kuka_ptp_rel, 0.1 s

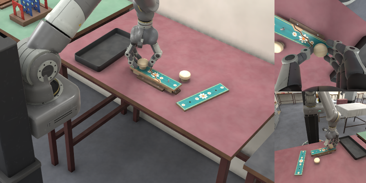R joints 4 49 17 94 -32 47 -108, 641 85 869, 0 0 -100, -47 88 0, 43, tips 0 -33 176, 30 26 177, 0 33 179, -30 25 177. Torso joints 809. Base. Camera -555 -960 1988, 58 52 -63, 69 -73 3

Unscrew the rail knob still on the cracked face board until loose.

PTP_REL {A1 1.85, A2 0.68, A3 2.54, A4 -0.30, A5 -3.06, A6 0.99, A7 -11.09}
GRIP(27.8)
